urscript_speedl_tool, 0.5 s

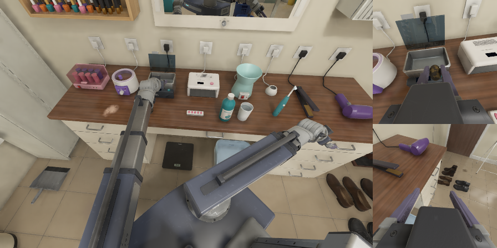R 622 592 349, 79 59 19, 24 0 -97, 80. L -139 577 724, 12 53 84, 99 0 -14, 29. Camera 720, 0 81 58, 100 0 0

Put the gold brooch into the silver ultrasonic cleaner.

speedl(in_tool([0.000, 0.000, 0.000, 0.00, 0.00, 0.00]), a=5) # right
rq_move(0) # right
speedl(in_tool([0.017, -0.055, 0.173, 0.07, -0.42, -0.06]), a=5) # left
rq_move(255) # left
